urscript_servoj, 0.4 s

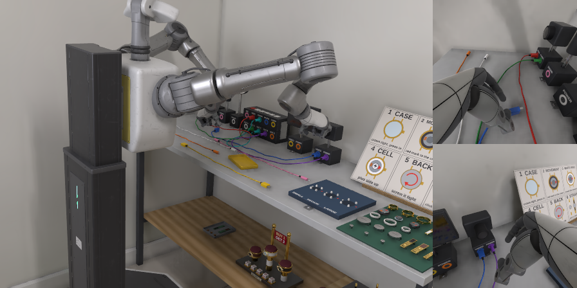R joints 102 78 -107 117 -133 52 -41, 646 -280 146, 40 42 -81, 72 -70 0, 22, tips 15 24 122, 17 77 124, 7 47 80, -11 44 71. L joints 100 48 -118 104 -112 84 21, 609 278 37, 59 6 -81, 28 -95 12, 8, tips 17 -33 121, 18 -68 123, 7 -47 79, -11 -44 71. Torso joints 635. Base. Camera -718 -1358 655, 60 73 -32, 78 -62 6
servoj([1.7757, 1.3664, -1.8712, 2.0417, -2.3197, 0.9080, -0.7227]) # right
rq_move(200) # right
set_thumb([0.015, 0.024, 0.122]) # right
set_index([0.017, 0.077, 0.124]) # right
set_middle([0.007, 0.047, 0.080]) # right
set_ring([-0.011, 0.044, 0.071]) # right
servoj([1.7459, 0.8375, -2.0548, 1.8197, -1.9464, 1.4577, 0.3619]) # left
rq_move(235) # left
set_thumb([0.017, -0.033, 0.121]) # left
set_index([0.018, -0.068, 0.123]) # left
set_middle([0.007, -0.047, 0.079]) # left
set_ring([-0.011, -0.044, 0.071]) # left
set_torso([0.635])
set_base([0.000, 0.000, 0.0000])

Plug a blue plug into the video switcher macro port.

rq_move(201) # right
servoj([1.7305, 0.8870, -2.0431, 1.8067, -1.9684, 1.3892, 0.3422]) # left
rq_move(238) # left
set_thumb([0.017, -0.034, 0.122]) # left
set_index([0.019, -0.067, 0.123]) # left
set_middle([0.007, -0.047, 0.080]) # left
set_ring([-0.011, -0.043, 0.071]) # left
set_base([0.000, 0.000, 0.0002])
